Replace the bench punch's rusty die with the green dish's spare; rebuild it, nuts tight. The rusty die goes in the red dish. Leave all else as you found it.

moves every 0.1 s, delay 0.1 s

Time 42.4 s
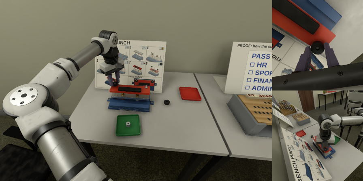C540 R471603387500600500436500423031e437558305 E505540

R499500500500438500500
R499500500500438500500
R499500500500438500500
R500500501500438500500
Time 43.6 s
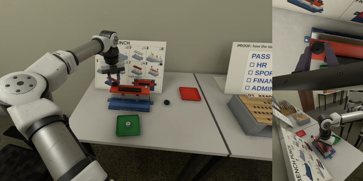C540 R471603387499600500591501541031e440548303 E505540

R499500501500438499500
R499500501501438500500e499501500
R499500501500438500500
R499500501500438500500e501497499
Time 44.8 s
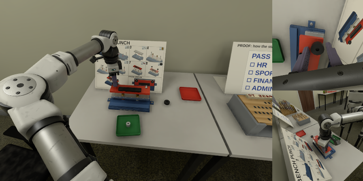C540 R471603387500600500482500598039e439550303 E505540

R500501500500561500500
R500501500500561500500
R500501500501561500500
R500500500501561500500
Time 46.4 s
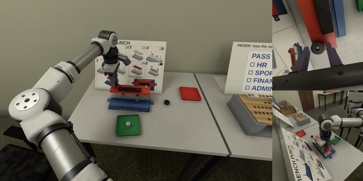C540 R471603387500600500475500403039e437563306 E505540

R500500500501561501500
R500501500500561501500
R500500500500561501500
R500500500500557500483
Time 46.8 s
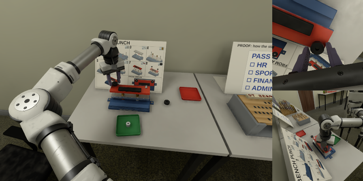C540 R471604387500600500409500459039e437563306 E505540

R500500500500537500500
R500500500500514500500
hold
hold
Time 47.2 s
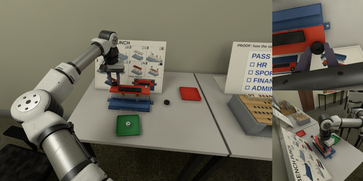C540 R471603387500600500400500502030e437565306 E505540

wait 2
R499500500500475500500
R499500500500450500500
R499500500500440500500
R499500500499439500500
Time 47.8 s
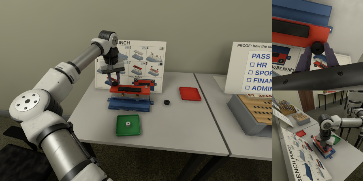C540 R471603387500600500409500458030e437564306 E505540

R499500500499438500500
R499500500500438500500
R499500500500438500500
R499500500500438500500
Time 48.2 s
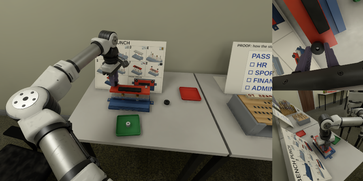C540 R471603387500600500476500403030e437561305 E505540

R499500500500438500500
R500500500500438500500
R500500500500438500500
R499500501499438500500
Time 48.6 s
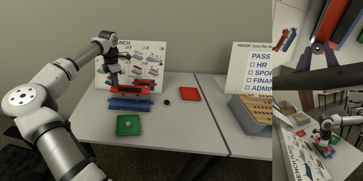C540 R471603387500600501561500421030e437558305 E505540

R499500501499439500500
R499500501500439500500
R499499501500438500500
R499499501500438500500
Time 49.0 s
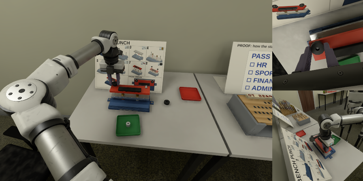C540 R471603387500600500600500498030e438554304 E505540

R499499501500439500500
R499499501500439500500
R499499501500438500500
R499499501501438500500e500499500
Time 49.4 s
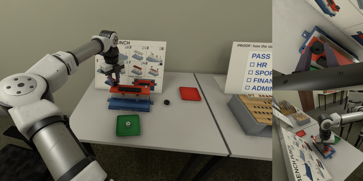C540 R471603387500600499564501577030e440550303 E505540

R499499501500439500500
R499499501500439500500e500498498
R498499500500438500500e499501500
R498499500500442500514
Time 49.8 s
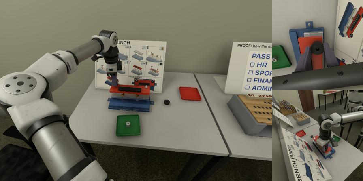C540 R471603387500600500480500598030e440549303 E505540

R499499500500464500509
R499499500500491501500
R499500500500522501500
R500501500500547500500
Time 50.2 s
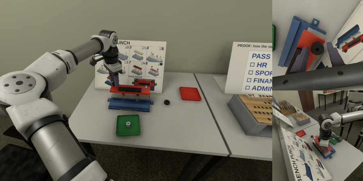C540 R471603387500600500445500584041e440548303 E505540

R500501500500559500500
R500500500500561500500
R500500500500561501500
R500500500501561501500
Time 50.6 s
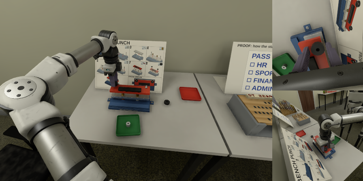C540 R471603387500600500526500597039e439552304 E505540

R500501500501561500500
R500500500500561500500
R500500500500561500500
R500500500500561500500
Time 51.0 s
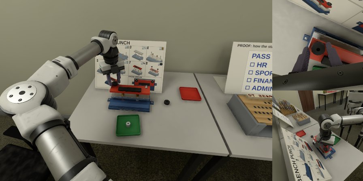C540 R471603387500600500592500540039e438556304 E505540

R500501500500561500500
R500501500500561500500
R500500500501561500500
R500500500501561500500
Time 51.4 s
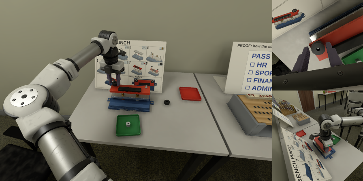C540 R471603387500600500589500454039e437559305 E505540

R500500500500561501500
R500500500500561501500
R501500500500561500500
R500500500500561500500
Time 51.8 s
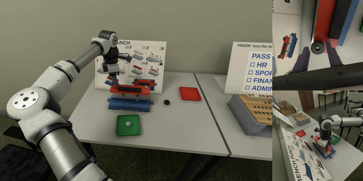C540 R471603387500600500519500402039e437562306 E505540

R500500500501561500500e500498500
R500500500501561500500
R500500500500561500500
R500501500500562500500
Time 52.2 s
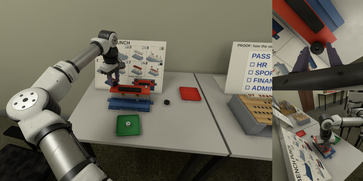C540 R471603387500600500436501423039e437562305 E505540

R500500500500562501500
R500499500501557501483
R501500500500536500500
R500501500500514500500
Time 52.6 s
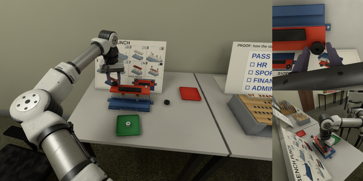C540 R471603387500600500400500497039e437564306 E505540

hold
R499500500
hold
hold
R499500500500500500490
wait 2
R499500500500475500500
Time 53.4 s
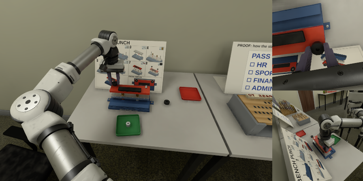C540 R471603387500600500400500502029e437564306 E505540

R499500500500450500500
R499500500500439500500
R499500500499438500500
R499500500499438500500
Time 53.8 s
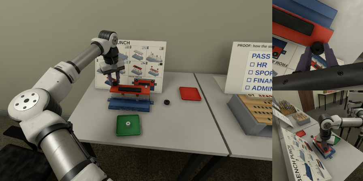C540 R471603387500600500421500439029e437563306 E505540

R499500500500438500500
R499500500500438500500
R499500500499438499500
R499500500499438499500
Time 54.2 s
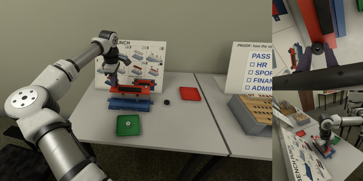C540 R471603387500600500498500400029e437560305 E505540

R499500500500438499500
R499500500499438500500
R499500500499438500500
R499500500500438499500
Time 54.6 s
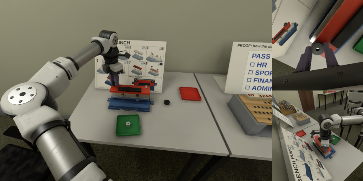C540 R471603387500600500576500436029e437557304 E505540

R499500500500438499500
R499500500499438499500
R499500500499438499500
R499500500500437499500
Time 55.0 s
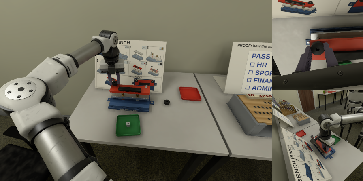C540 R471603387500600500598500519029e438553304 E505540

R499500500500437500500
R499500500500438500500
R499500500500438500500e500499500
R499500500500438499500
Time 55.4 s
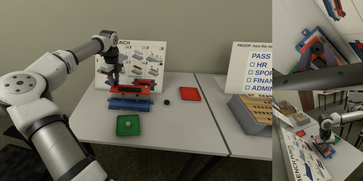C540 R471603387500600500546500589029e440548303 E505540

R499500500500438499500e500499500
R499500500500439500500e500502501
R499500500499443500515
R499500500500464500510
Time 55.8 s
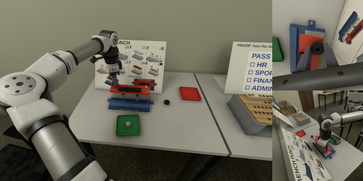C540 R471603387500600500460500592029e440549303 E505540

R499500500500490500500
R499500500500522500500
R500500500500547500500
R500500500500559500500
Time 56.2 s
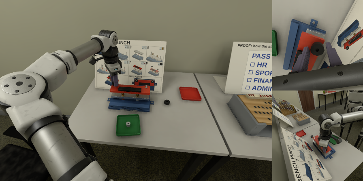C540 R471603387500600500461500592039e440548303 E505540

R500500500500561501500
R500501500500561501500
R501500500500561500500
R500500500500561500500
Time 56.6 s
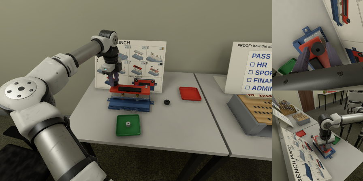C540 R471603387500600500547501588039e439552304 E505540

R500500500501561500500
R500501500501561500500
R500501500500561500500
R500500500500561500500
